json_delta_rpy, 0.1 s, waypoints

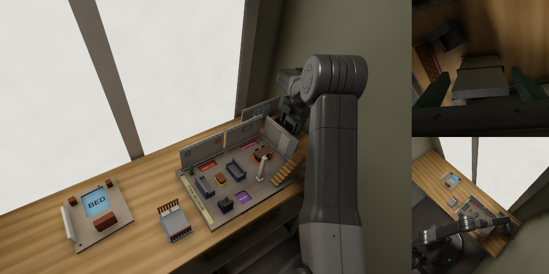R 533 -472 87, 0 0 -100, -98 18 0, 90. Base. Camera 123 221 731, 60 -38 -70, -55 -84 -2

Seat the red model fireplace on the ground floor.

{"arm": {"position": {"x": -0.5, "y": -0.5, "z": 0.2}, "rotation": {"roll": 0.0, "pitch": 0.2, "yaw": 0.0}, "grip": 0.51}, "base": {"forward": 0.3, "left": 0.2, "turn_left": 0.0}}
